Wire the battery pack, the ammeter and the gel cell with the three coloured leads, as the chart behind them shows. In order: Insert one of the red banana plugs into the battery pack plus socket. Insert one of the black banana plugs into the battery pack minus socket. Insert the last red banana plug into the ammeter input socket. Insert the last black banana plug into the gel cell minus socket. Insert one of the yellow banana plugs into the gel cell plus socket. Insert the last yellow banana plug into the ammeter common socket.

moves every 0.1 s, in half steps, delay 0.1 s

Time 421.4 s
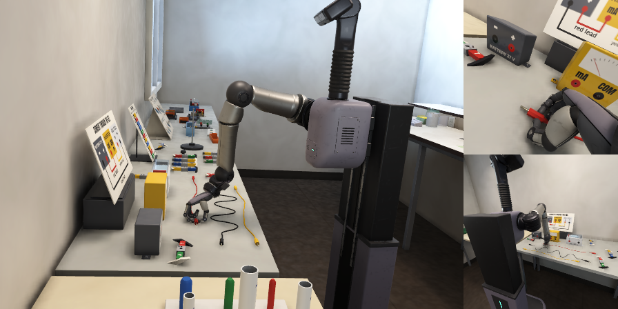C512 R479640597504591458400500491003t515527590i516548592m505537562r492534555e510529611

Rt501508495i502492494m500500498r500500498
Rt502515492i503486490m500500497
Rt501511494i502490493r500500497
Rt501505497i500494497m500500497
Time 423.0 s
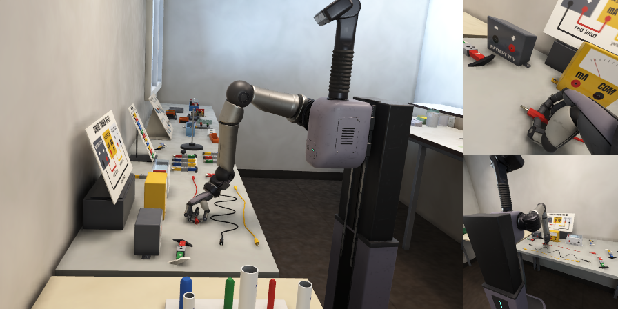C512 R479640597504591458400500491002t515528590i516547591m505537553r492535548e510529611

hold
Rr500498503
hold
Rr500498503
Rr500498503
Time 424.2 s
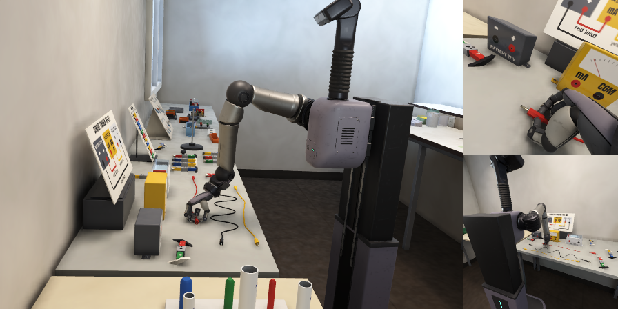C512 R479640597504591458400500491002t515528590i515547591m505538553r492530552e510529611

Re479496584
Re479498604
Re483502609
Re487512615
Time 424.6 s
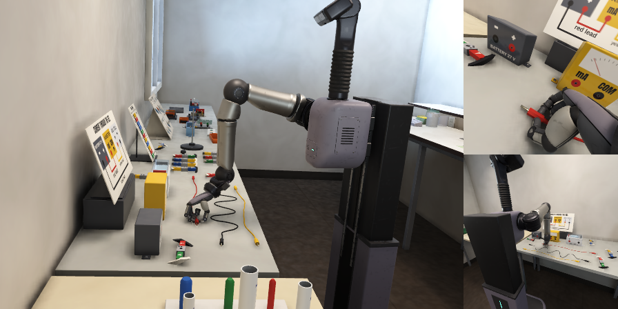C512 R479640597504591458400500491002t515527590i515547591m505538553r492530552e507528621

Re493518611
Re499524608
Re505530602
Re508534596
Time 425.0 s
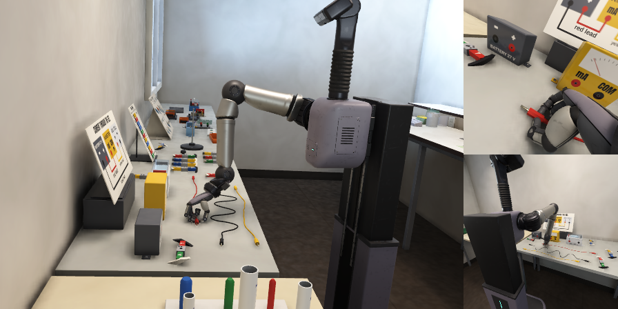C512 R479640597504591458400500491002t515527590i515547591m505538553r492530552e506530638

R502486498500502500500e511520575
R502466496498506500500e511494545
R501440488498516498500e513458519
R499412478496528496500e515426489
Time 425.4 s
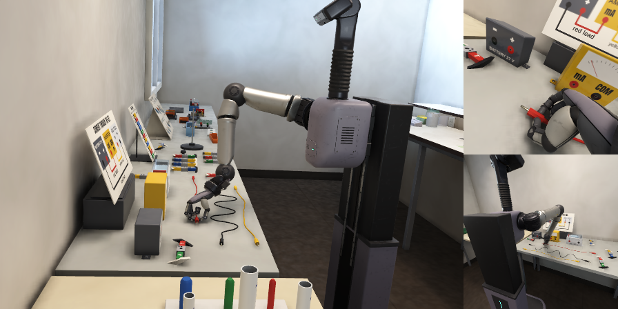C512 R479637597503590457400500493002t515527590i515547591m505538553r492530552e507533651

R498410466493540492500e514420463
R499428452491552491500
R500456442489562489500
R500480434489566487500
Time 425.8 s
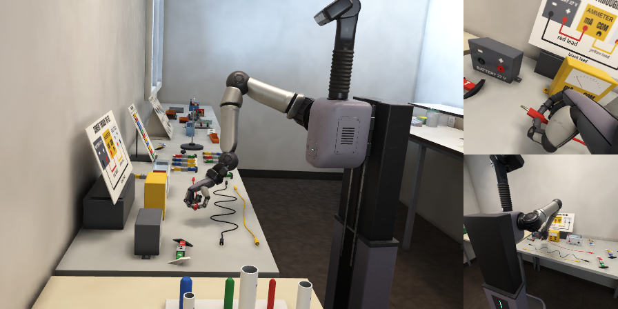C512 R479625591497589454401504515002t515527590i515547591m505538553r492530552e509523647

R499492430489568487500
R499496428491570487500
R501498428491570487500
R501498428489570487500
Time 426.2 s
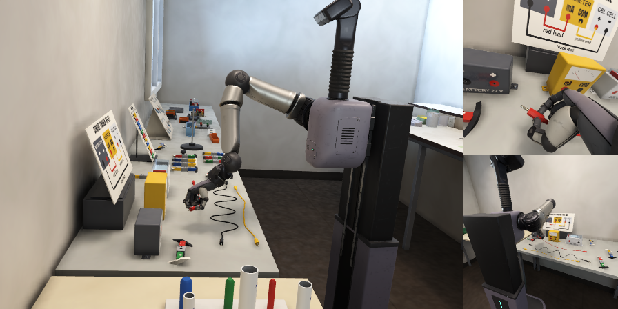C512 R477623580486586452414513550002t515527590i515547591m505538553r492530552e508521633

R501498428489570487500
R501500428489570487500
R501500428489570487500
R501500428489570487500
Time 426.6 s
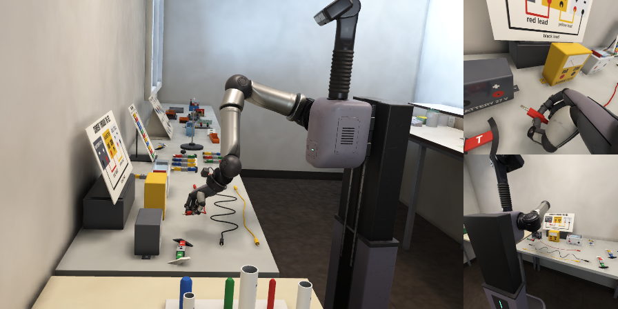C512 R477623569474585455440522577002t515527590i515547591m505538553r492530552e508525620

R498506434489568487500
R488520445489566487500
R479532459489560487500
R472540476491550491500
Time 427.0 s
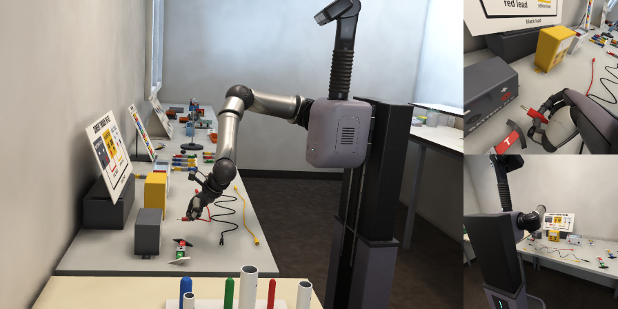C512 R475625559464585462474530592002t515527590i515547591m505538553r492530552e509532611

R475534488493536492500
hold
hold
R500502500
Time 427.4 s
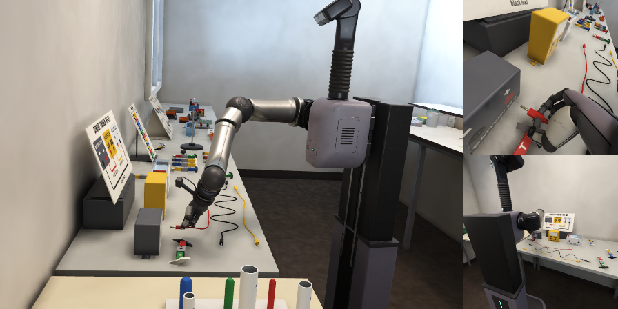C512 R471630557461585466493534594002t515527590i515547591m505538553r492530552e510542606

hold
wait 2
R486500499
R474500498
R468500496
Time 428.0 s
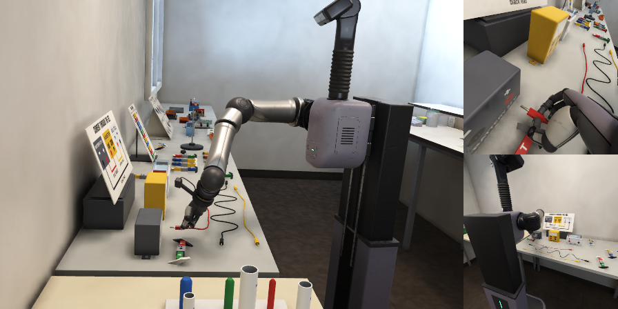C512 R471630557461585466494534594002t515527590i515547591m505538553r492530552e510542606

R470500496
R476498498
R480498497
hold
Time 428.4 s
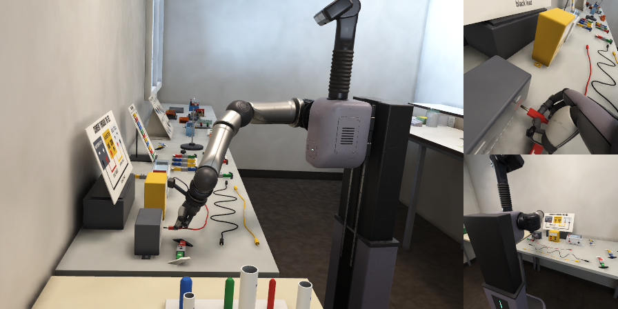C512 R466630557461585466494534594002t515527590i515547591m505538553r492530552e510545605

hold
hold
hold
R496498500500504502500t499502500i500499499m500499510r500503503
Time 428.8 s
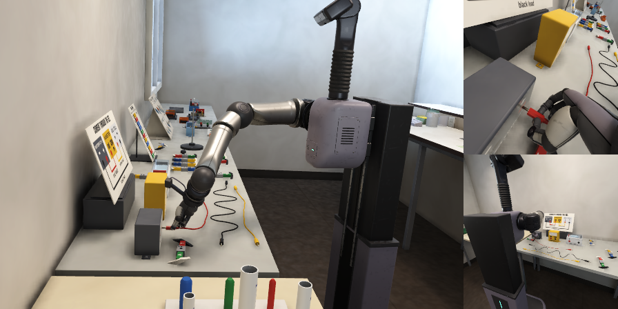C512 R464630556461585466494534594002t515528590i515547591m505538553r492530552e510546605

R492498499500506500500t500505499i501495498m500499508r500503502
R488498497500510500500t501509497i502492496m500499504r500502500
R486498497500510500500t502513494i503488493m500500497r500500497
R484498497500512500500t502514493i502486491m500500497r500500497
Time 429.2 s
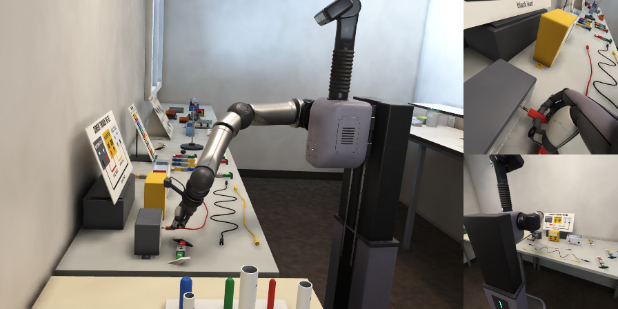C512 R463630556460585467496534594002t514528590i516548592m505537560r492533554e511547604

R482498497500514500500t503515492i503485490m500500497
R484500495500514500500t504517490i504483489m500500497r500500498
R484498497500512502500t504519489i504482487r500500498
R482498497500510502500t504520488i504481487m500500498r500500498
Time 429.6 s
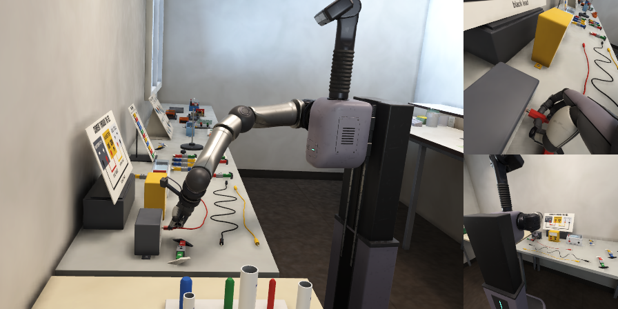C512 R462630556458586470503534594001t513529590i515547591m505537556r492533551e512549602

R480500499m500501498r500501498
hold
R484498499500502500500
hold
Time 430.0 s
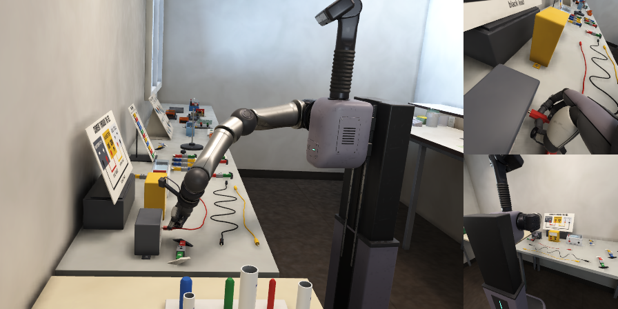C512 R461630556456585472507534594000t511530589i515548591m505537553r492534549e513551601

Rr500501499
hold
hold
R494500500t504510495i502489494
R500498500t501500500i500499500r500499501
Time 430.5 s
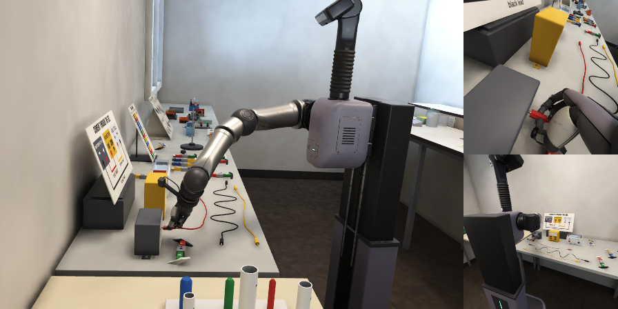C512 R461630556456586472507534594000t511530589i515548592m505538553r492535548e513551600

R502498500t500498500i500501500
R504494502t499497500i499502500
R516484503t500496500i499503500
R529472508t501493501i499508499m500499502r500500502
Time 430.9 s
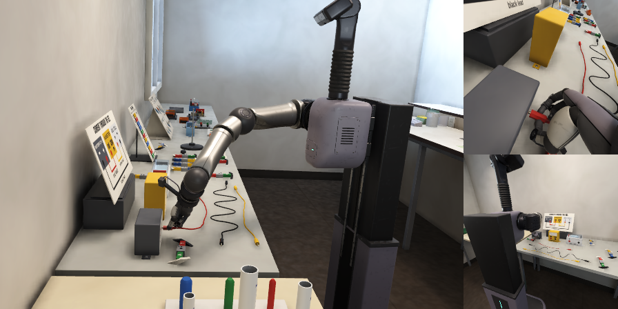C512 R461630556456585472507534594004t510527590i516550592m505538553r492534548e512550601

R541460511t502495500i498508499m500500505r500500504
R545454513t503497500i499505499m500500505r500500505
R535464510i500501500m500500505r500500504
R520478507m500500505r500500503
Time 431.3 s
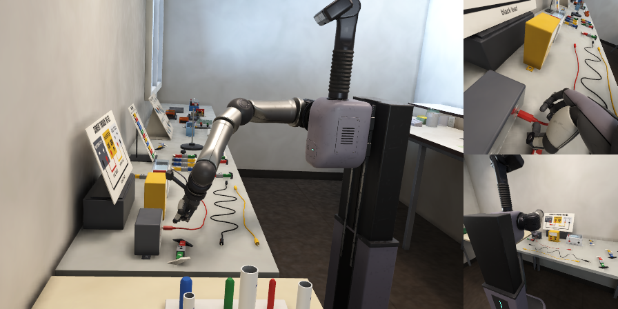C512 R467624557456585472507534594013t513522590i514558591m505537557r492534553e511543605

Rt501500501r500500502
Rm500500503
hold
hold
R507510486
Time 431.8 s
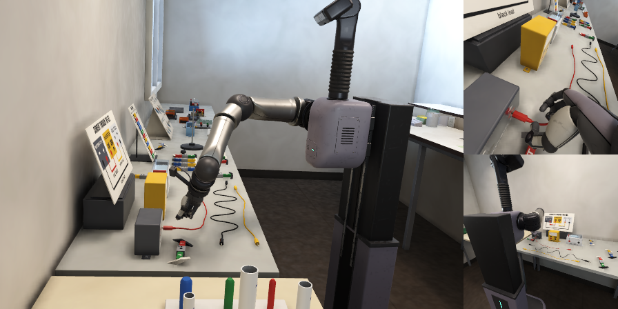C512 R468622558456585472507534594013t514522591i515557591m505537562r492534555e510540606

R512520471
R514532465
R512536467
R503532478
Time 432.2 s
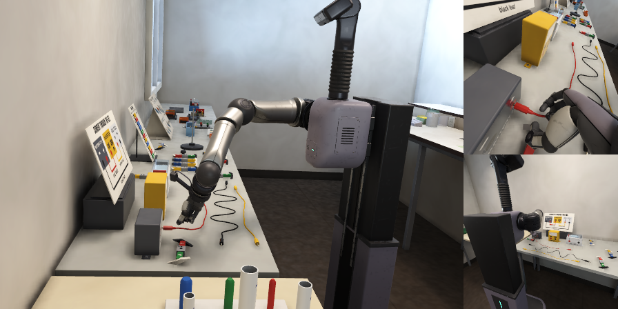C512 R469626554456586472507534594013t514522591i515557591m505537562r492534555e511543603

R493522488
R486512495
R484504497
R480500497
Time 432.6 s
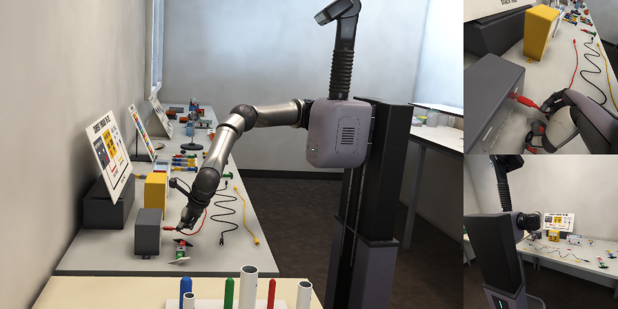C512 R469629552456586472507534594013t514522591i514557591m505537562r492534555e513547600

R478498495
R476496496i500499501
R474494498
R474494500i500497501
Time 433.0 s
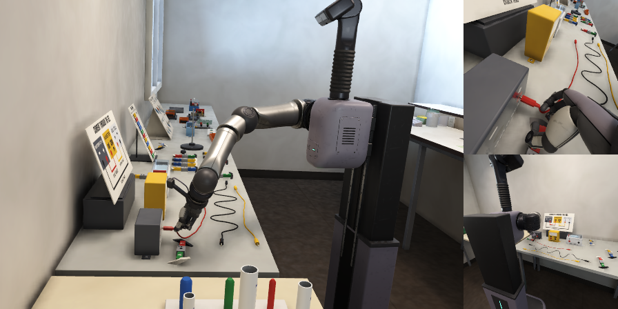C512 R468629552457586473508534594014t514522591i514559592m505537562r492534555e514549599

R474494500
R476496502i501495500
Ri501494499
Ri501493498
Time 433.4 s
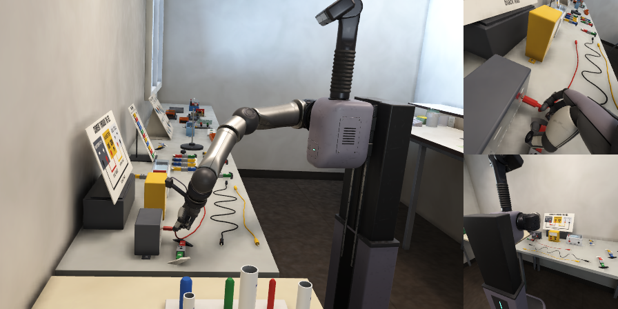C512 R467629551457586473508534594015t514522591i513561593m505537562r492534555e514550598

Ri501492498
hold
Ri501492498
Ri501493498
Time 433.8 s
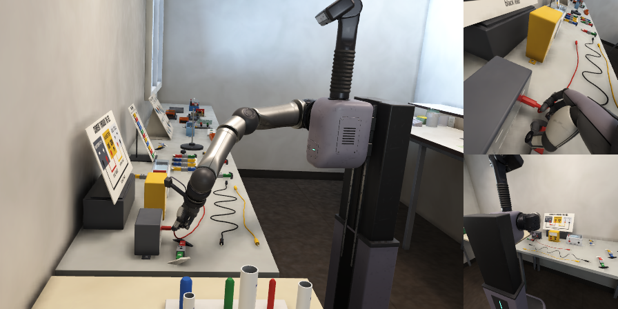C512 R466629552457586473508534594013t514522591i514558592m505537562r492534555e514550598

R486498501
R496498502
R508498503
R514494503i501494498
R516488505
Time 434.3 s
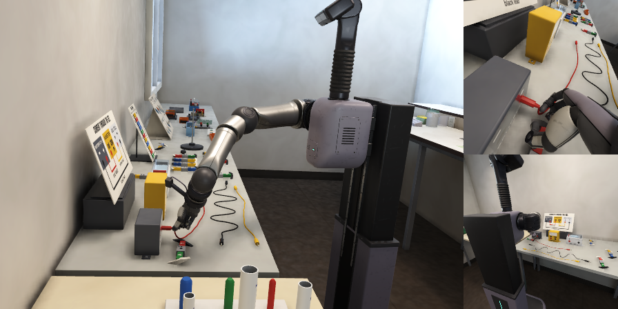C512 R467629552456586473508534594012t514522591i514556592m505537562r492534555e514549599

R511480511
R509474519i500501500
R504470530i499504502
R500468534i499505502
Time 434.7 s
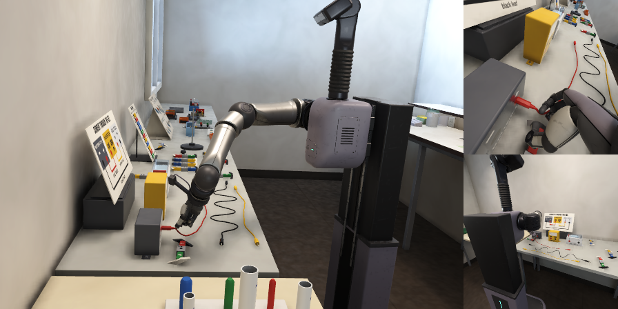C512 R468626553456585472507534594010t514522591i515552590m505537562r492534555e512545601

R500476528
Ri500502500
hold
hold
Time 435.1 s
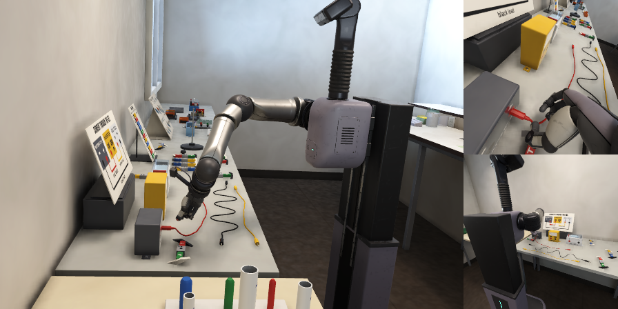C512 R469623558456585472507534594012t514522591i514557592m505537562r492534555e510540606

hold
R508494528504480504500
R514488555507460508500
R522484587511438511500
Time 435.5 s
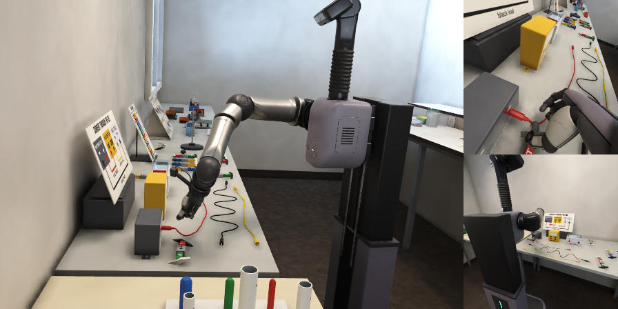C512 R469622559456585472505534594013t514522591i514557592m505537562r492534555e510539607

R531482606515424513500
R536480616517416513500
R538480618517412513500
R540480618517412511500
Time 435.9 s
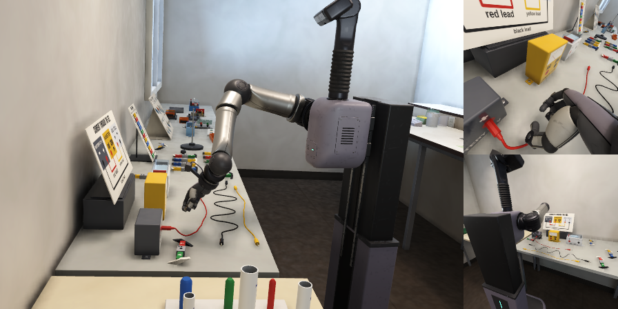C512 R472620573462585462468526591013t514522591i514557592m505537562r492534555e508527620

R540480618517412511500
R540480616517412513500
R539480614517410513500
R539480612517410513500
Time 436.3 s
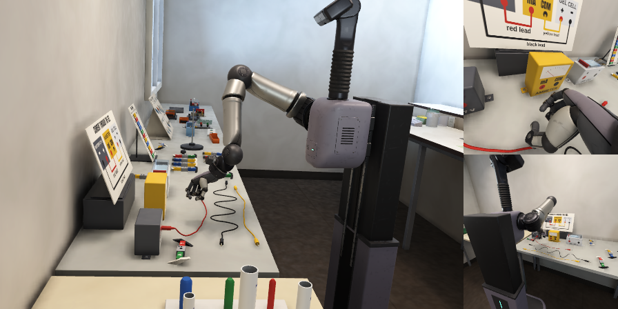C512 R477617592476586455427514567013t514522591i514557592m505537562r492534555e511516638

R539480610517412513500
R536482598515420511500
R531486582513432511500
R524492555509454507500
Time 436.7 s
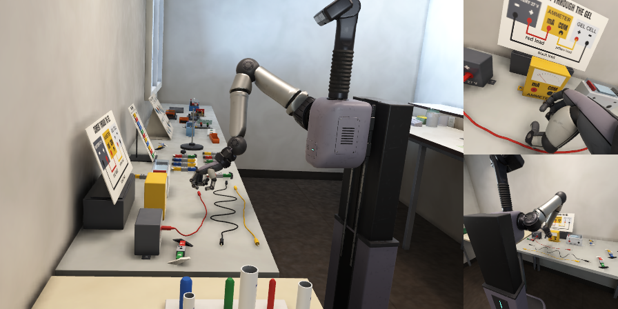C512 R483614610491589455404504527013t514522591i514557592m505537562r492534555e519511660

hold
hold
R502498500
hold
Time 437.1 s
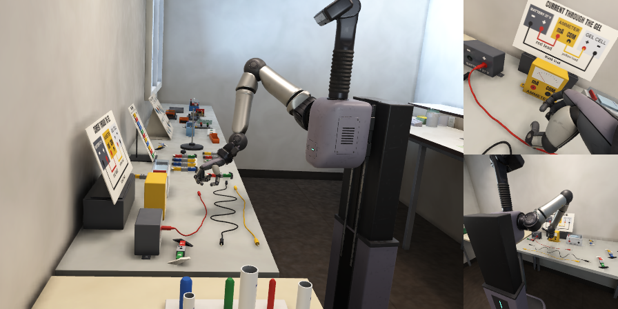C512 R486613617497590457400500507013t514522591i514557592m505537562r492534555e525510670

hold
hold
B498507500
B496519501
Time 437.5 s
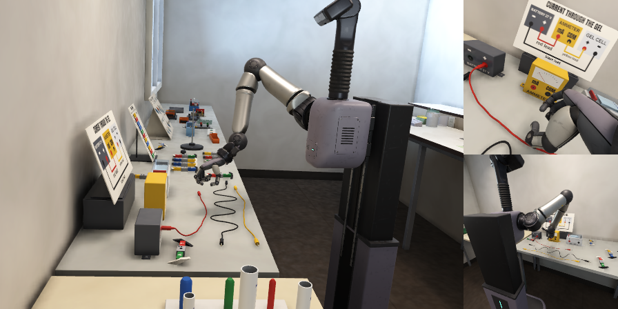C512 R486613617497590457400500507013t514522591i514557592m505537562r492534555e525510670

B493533502
B491545503
B489553503
B488558503
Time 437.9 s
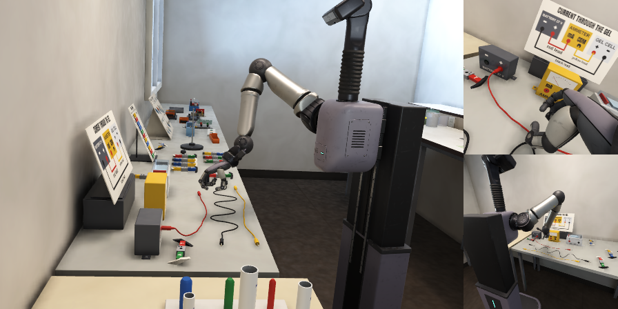C512 R492613602498590457400500506013t514522591i514557592m505537562r492534555e530510657

B488560503
B488559503
B489554502
B491547502
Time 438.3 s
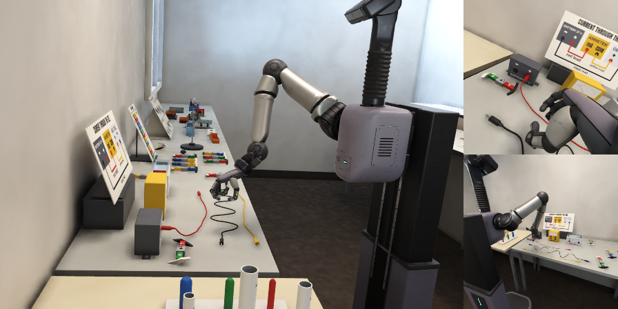C512 R503613577498590457400500506013t514522591i514557592m505537562r492534555e540510633

B493536502
B495523501
B498510500
hold
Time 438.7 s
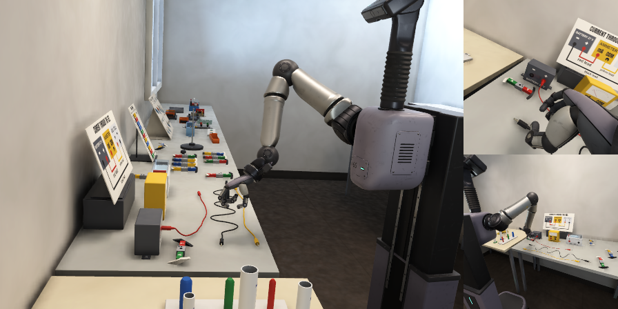C512 R509612563498591458400500505013t514522591i514557592m505537562r492534555e547510618

hold
hold
hold
hold
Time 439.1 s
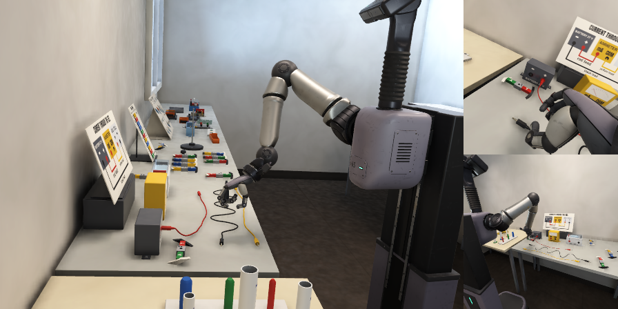C512 R509613564498590457400500505013t514522591i514557592m505537562r492534555e547510617

R496522498500498500500
R488548501500494500500
R480574501502492500500
R476584501502490500500
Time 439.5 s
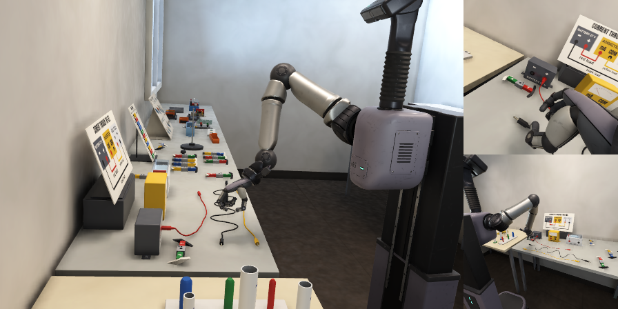C512 R508617564499590457400500503013t514522591i514557592m505537562r492534555e545513618

R478580499502492500500
R482568501500492502500
R490546500
hold
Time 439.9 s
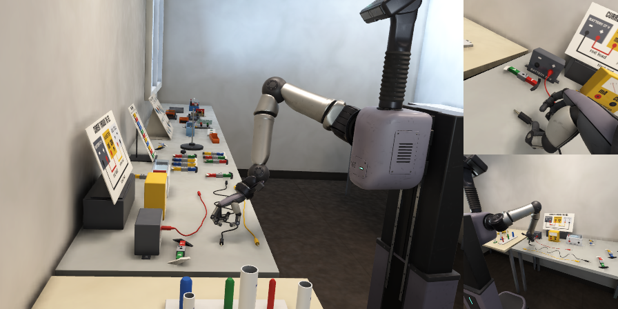C512 R504629564501591458400500499013t514522591i514557592m505537562r492534555e540524617

hold
hold
hold
hold
R495512488500502498500
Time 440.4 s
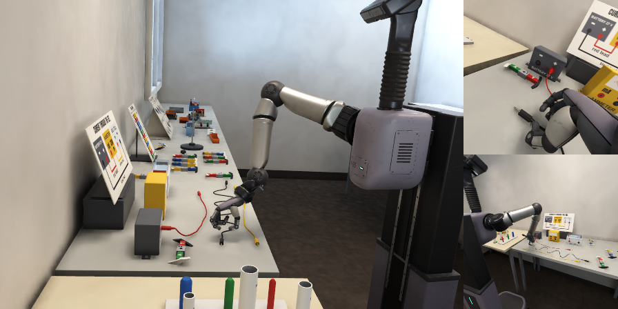C512 R504631564500591458400500498013t514522591i514557592m505537562r492534555e539528618

R493526476502506498500
R491538472
R493542476500506500500
R497538484
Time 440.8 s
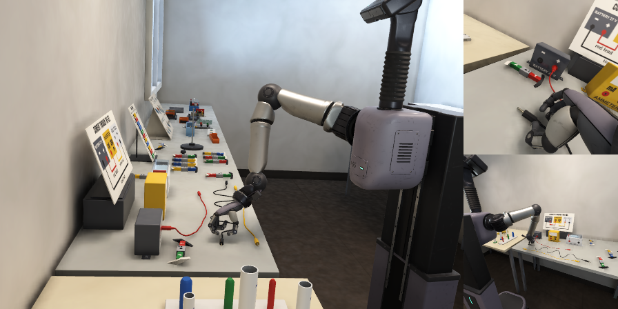C512 R503635561500591458400501500013t514522591i514557592m505537562r492534555e536530614

R500530492
hold
R502508498
hold
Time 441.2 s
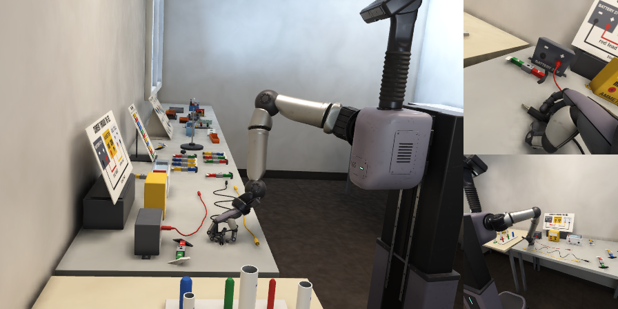C512 R502640560500591458400500502012t514522591i514557592m505537562r492534555e534535612

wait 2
Rt500505500i500495500
R500500498
hold
Ri501495500
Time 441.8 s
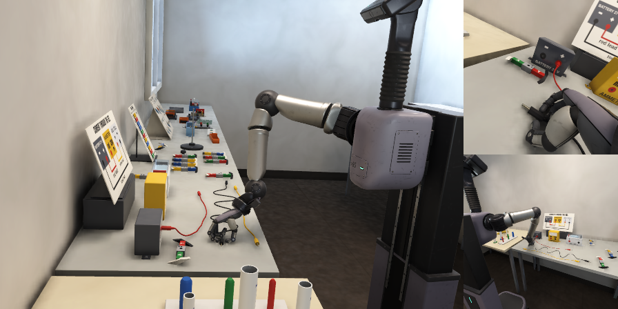C512 R502640560500591458400500502008t515525590i515554591m505537562r492534555e534535612

Ri501495500
Rt500501500
Ri500499500
Rt501504498i501495497m500500499r500500499
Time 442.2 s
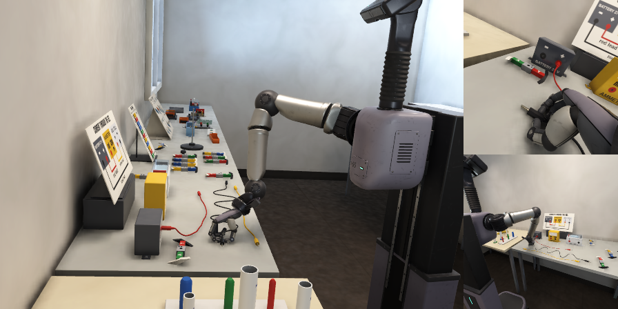C512 R502640560500591458400500502004t515527590i516549592m505537562r492534555e534535612

Rt501511494i502489493m500500497r500500498
Rt501513493i502487492
Rt501508496i501492496m500500497r500500498
Rt500506498i500493498m500500497r500500498
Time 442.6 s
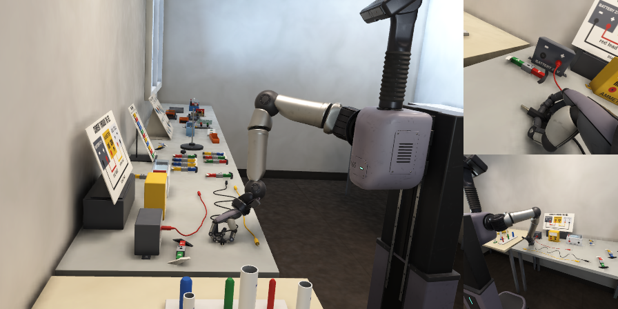C512 R502640560500591458400500502001t515528589i516548591m505537560r492534554e534535612

Ri500493497r500500498
Rt501507497m500500497r500500498
Rr500500498
hold
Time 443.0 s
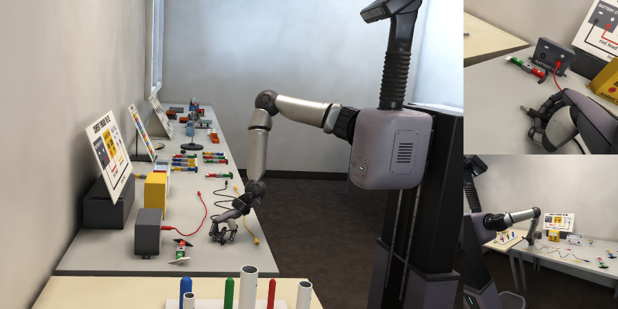C512 R502640560500591458400500502002t514528590i515547591m505537557r492534551e534535612

Rm500500498r500500498
hold
Rm500500498r500498502
hold
Rr500498503
